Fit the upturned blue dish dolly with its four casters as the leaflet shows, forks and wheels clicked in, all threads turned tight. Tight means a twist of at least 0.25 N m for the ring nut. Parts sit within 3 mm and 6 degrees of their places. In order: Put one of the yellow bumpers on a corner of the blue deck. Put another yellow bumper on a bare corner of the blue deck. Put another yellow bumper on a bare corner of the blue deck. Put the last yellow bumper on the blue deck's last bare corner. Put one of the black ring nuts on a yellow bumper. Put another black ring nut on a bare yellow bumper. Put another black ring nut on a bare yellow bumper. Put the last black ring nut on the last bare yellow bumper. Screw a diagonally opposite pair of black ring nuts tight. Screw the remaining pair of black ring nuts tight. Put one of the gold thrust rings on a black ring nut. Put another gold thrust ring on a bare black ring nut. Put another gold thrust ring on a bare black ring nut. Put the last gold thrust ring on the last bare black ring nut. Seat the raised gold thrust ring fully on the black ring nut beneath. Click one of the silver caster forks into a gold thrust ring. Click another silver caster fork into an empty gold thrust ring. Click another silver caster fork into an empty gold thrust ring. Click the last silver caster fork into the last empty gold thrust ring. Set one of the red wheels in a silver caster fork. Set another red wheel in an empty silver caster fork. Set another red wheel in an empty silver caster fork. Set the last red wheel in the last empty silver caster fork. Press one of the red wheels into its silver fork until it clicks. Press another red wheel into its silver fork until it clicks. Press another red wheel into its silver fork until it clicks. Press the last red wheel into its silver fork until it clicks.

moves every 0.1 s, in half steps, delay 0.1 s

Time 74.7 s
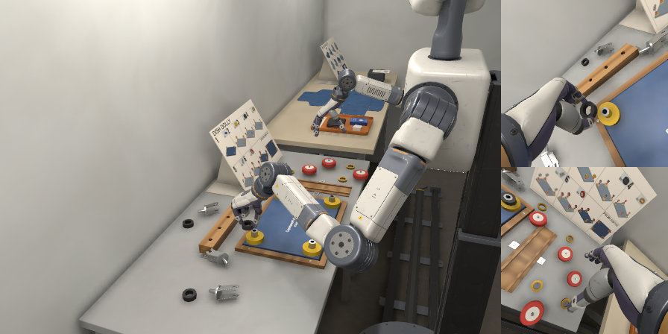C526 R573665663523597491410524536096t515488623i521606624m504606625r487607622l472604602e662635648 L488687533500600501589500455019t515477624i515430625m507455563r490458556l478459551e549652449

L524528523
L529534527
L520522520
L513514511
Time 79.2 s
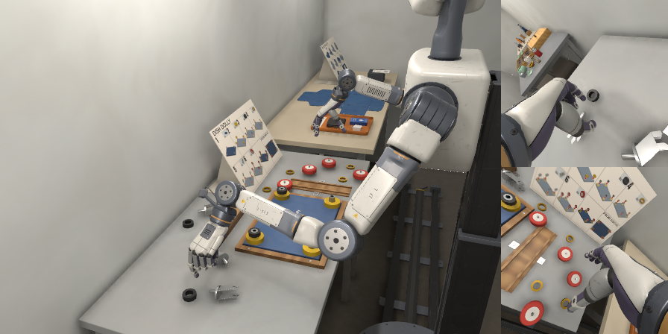C526 R573665664523597491410524536096t515488623i521606624m504606625r487607622l472604602e662635648 L455694485500600501561499579031t515485624i515422626m507456574r490460566l478461559e543653463

L463502448498462500500
L477500467498476500500
L490502483500488502500
L496500496
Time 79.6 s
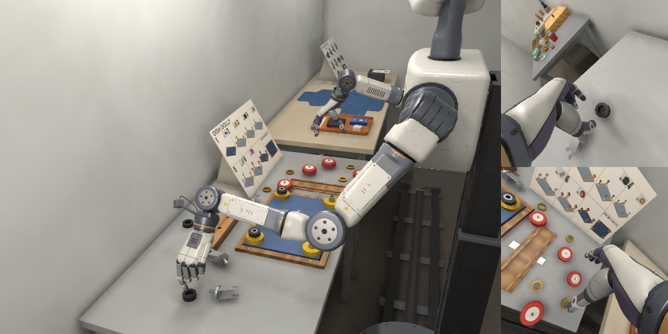C526 R573665664523597491410524536096t515488623i521606624m504606625r487607622l472604602e662635648 L450694478500600500546500589031t515485624i515422626m507456574r490460566l478461559e539650466

hold
hold
hold
L491522507498490498500
L483544510498482498500
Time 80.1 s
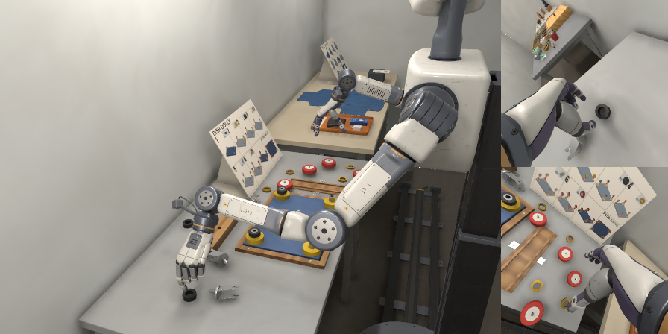C526 R573665664523597491410524536096t515488623i521606624m504606625r487607622l472604602e662635648 L450694477499600500545500589031t515485624i515422626m507456574r490460566l478461559e538650466

L481556512500482498500
L487550507500488500500
L494540501
L498530500
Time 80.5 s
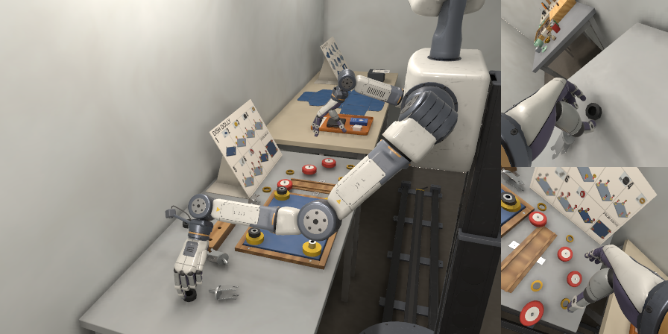C526 R572665664523597491410524536096t515488623i521606624m504606625r487607622l472604602e662635648 L447703479501600500536500593031t515485624i515422626m507456574r490460566l478461559e534647474

L500518500
hold
hold
hold
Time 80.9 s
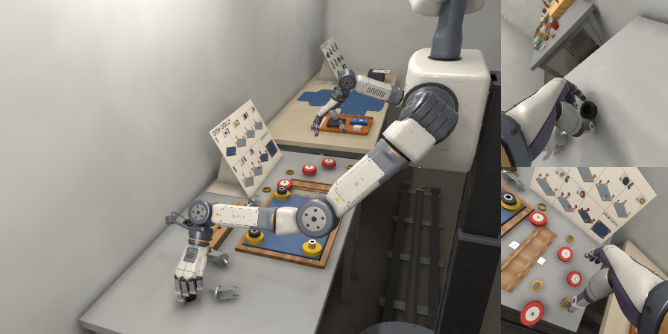C526 R573665663523597491410524536096t515488623i521606624m504606625r487607622l472604602e662635648 L447707479500600500535500594031t515485624i515422626m507456574r490460566l478461559e534647476

hold
Lt500488500i500513500
hold
Lt500489500i500508500
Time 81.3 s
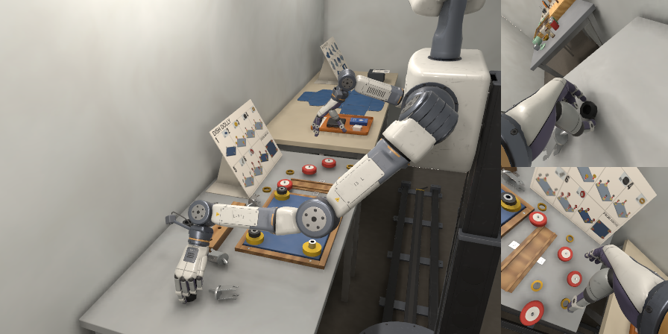C526 R573665663523597491410524536096t515488623i521606624m504606625r487607622l472604602e662635648 L447707479500600500535500594023t515480624i515427626m507456574r490460566l478461559e534647476

Lt500499500i500505499
Lt501493498i502512497m500500498r500500499l501500499
Lt501486496i503519494m500500497r500500497l501499497
Lt502481495i503519494m500500497
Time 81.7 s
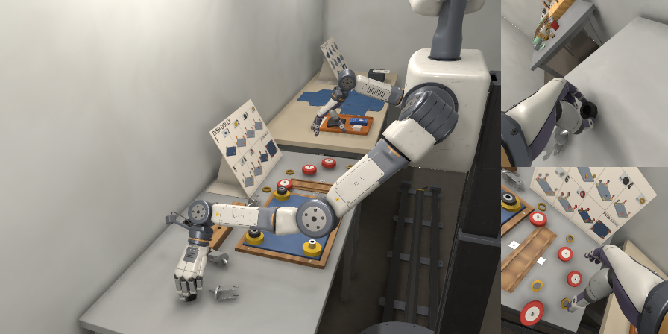C526 R573665663523597491410524536096t515488623i521606624m504606625r487607622l472604602e662635648 L447707479500600500535500594020t515479624i515432625m507456573r490460565l479461558e534647476

Lt502480495i502519495m500500497r500500497
Li502517495m500500497r500500497l501500498
Lt502480495i502518495m500500497l500500498
Lm500500497r500500497l500500498
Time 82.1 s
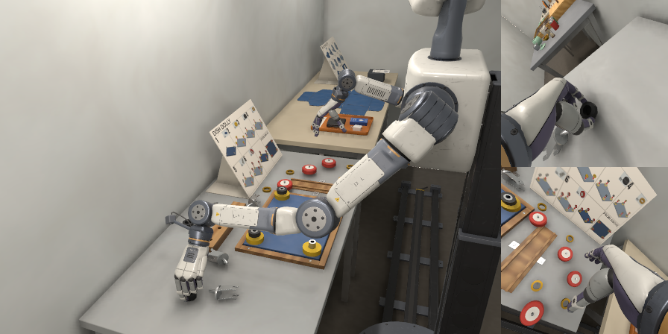C526 R573665664523597491410524536096t515488623i521606624m504606625r487607622l472604602e662635648 L447707479500600500535500594019t515478624i515432625m507456569r490460561l479460556e534647476

L500494500m500500497r500500497l500500498
L504468502
L511442509500504500500m500500497r500499498l500499498
L538438536500514500500
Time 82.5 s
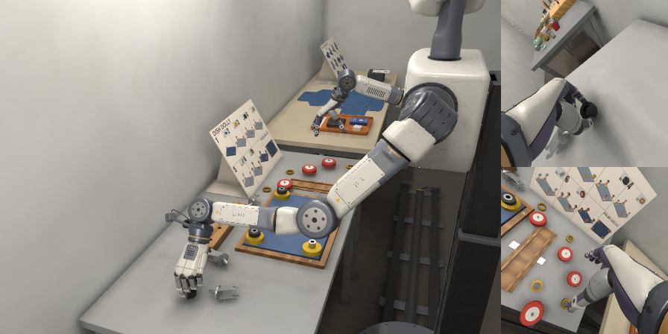C526 R572665664523597491410524536096t515488623i521606624m504606625r487607622l472604602e662635648 L447704480500600500535500594019t515478624i515432625m507456566r490460559l479460553e534647475

L568452563500528500500
L590466586500536498500m500499498r500499499l500499499e561546470
L595470590500538498500e557538474
L597472593500540498500
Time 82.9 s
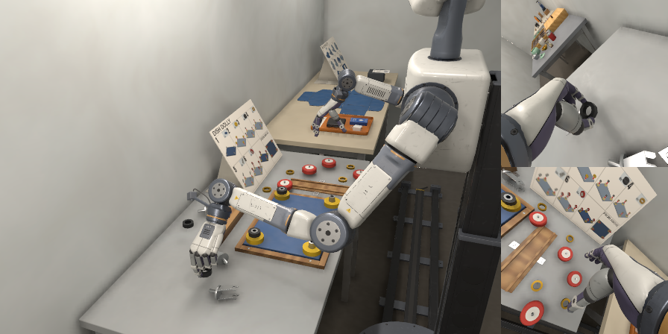C526 R573665663523597491410524536096t515488623i521606624m504606625r487607622l472604602e662635648 L460694491500600500551500586019t515478624i515432625m507455563r490459557l478459552e542654470

L597476593500540500500r499499499
L597478593500540500500
L597480593500540498500
L595482592500538498500e532516503
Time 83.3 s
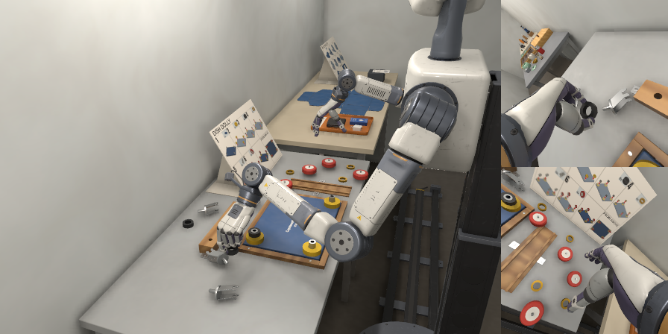C526 R573665663523597491410524536096t515488623i521606624m504606625r487607622l472604602e662635648 L478689508499600499572501570020t515478624i515432625m507455563r490458556l478458551e552659467

L595484592500538498500e525514507
L595484590500538498500
L595486590500540498500
L595488590500540500500
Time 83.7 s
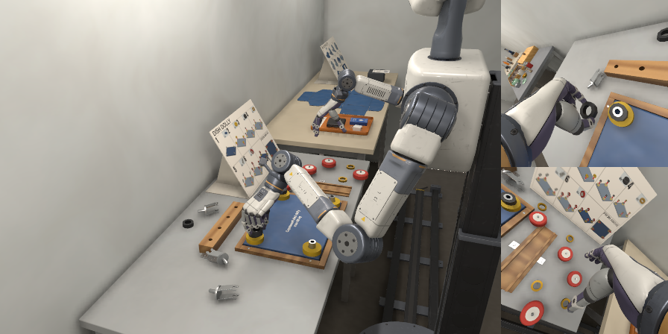C526 R573665663523597491410524536096t515488623i521606624m504606625r487607622l472604602e662635648 L497686526500600499587500549020t515478624i515432625m507455563r490458556l478458551e558663469

L595492590500540500500
L595496590502538498500e517510528
L595498590502538498500
L595500590500538498500
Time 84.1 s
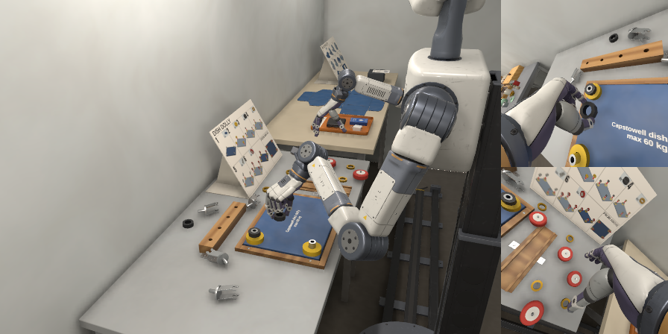C526 R573665664523597491410524536096t515488623i521606624m504606625r487607622l472604602e662635648 L517685545500600500598500522020t515478624i515432625m507455563r490458556l478458551e563665475

L595498590500540500500
L595502590500540500500e518504544
L595504590500540500500e516504544
L595508590500538498500e515502548
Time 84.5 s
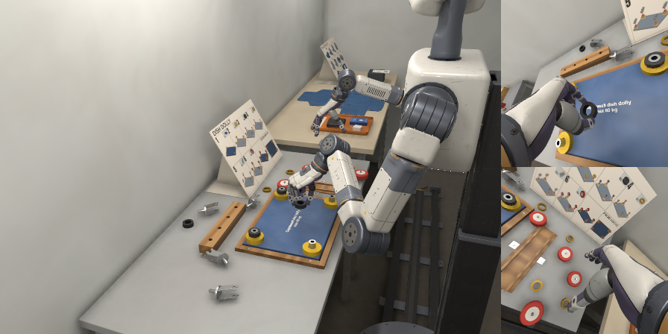C526 R573665664523597491410524536096t515488623i521606624m504606625r487607622l472604602e662635648 L534685560499600499600501499020t515478624i515432625m507455563r490458556l478458551e566667481

L593508590502538498500
L584506581502534498500
L575506570502532500500
L559504554500524500500
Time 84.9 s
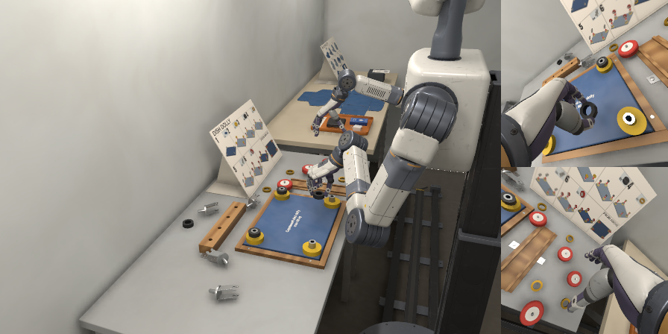C526 R573665664523597491410524536096t515488623i521606624m504606625r487607622l472604602e662635648 L552686578500600500596500473020t515478624i515432625m507455563r490458556l478458551e570667493

L542504539500518500500
L522502522
hold
hold
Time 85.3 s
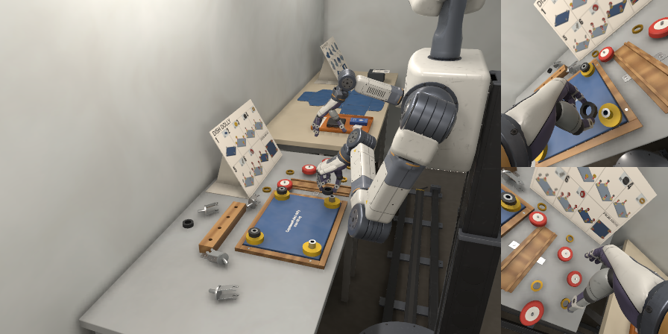C526 R573665664523597491410524536096t515488623i521606624m504606625r487607622l472604602e662635648 L558687583499600499594500466020t515478624i515432625m507455563r490458556l478458551e572667496

hold
Lt500481495r500499499
hold
hold
L513514511e487494509
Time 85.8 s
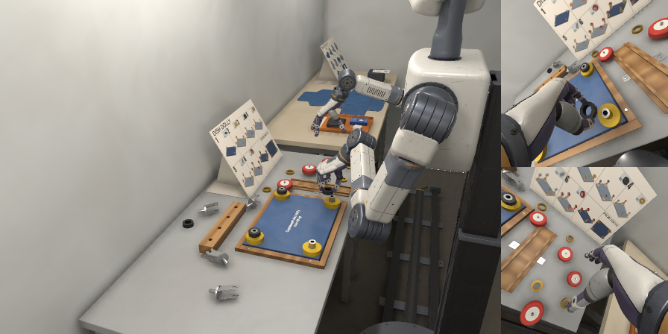C526 R573665664523597491410524536096t515488623i521606624m504606625r487607622l472604602e662635648 L558687583500600500594500466020t514478624i515432625m507455563r490457556l478458551e572667496

L526526523e480490516
L529530527e482490520
L522524520e490494515
L511514511t503481496e495496508
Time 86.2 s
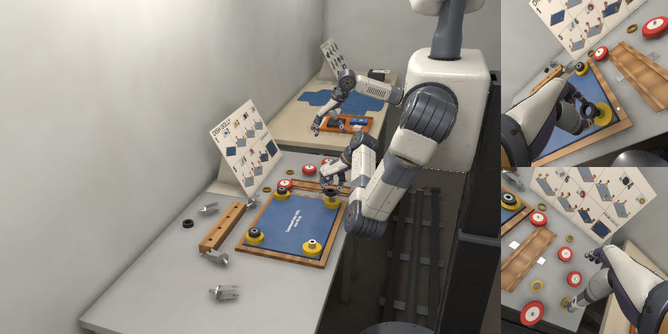C526 R573665663523597491410524536096t515488623i521606624m504606625r487607622l472604602e662635648 L562691586499600500594500466020t514478624i515432625m507455563r490457556l478458551e570665499

hold
hold
hold
hold
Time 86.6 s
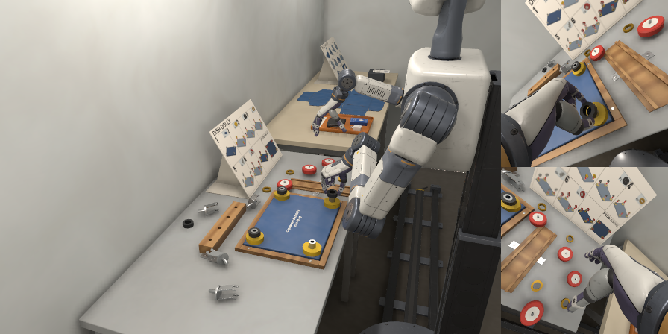C526 R573665663523597491410524536096t515488623i521606624m504606625r487607622l472604602e662635648 L563692588500600500594500466020t515478624i515432625m507455563r490457556l478458551e569665500

L500502500
L500506500e490498499
L500510500e482496500
L500512500e478494500
L500512500e480494500
